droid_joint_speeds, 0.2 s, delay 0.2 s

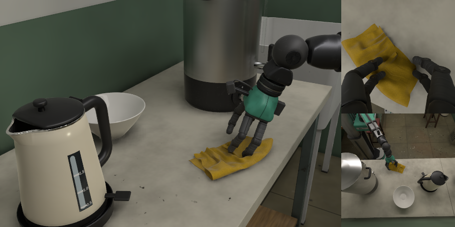R joints 61 75 75 -3 -67 91, 390 -640 24, 15 -36 -92, -88 -47 5, 64, tips 18 -40 146, 18 40 146, -18 42 147, -18 -38 146. Torso joints 720. Camera 1111 -346 479, -74 -51 -44, -55 83 -3

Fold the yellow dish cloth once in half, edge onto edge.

[0.03, 0.002, 0.002, 0.05, -0.02, -0.04, 0.48, 0.000, 0.000, 0.000, 0.000, 0.000, 0.000, 0.000, -0.009, 0.000, 0.000, -0.005, 0.004, 0.000]
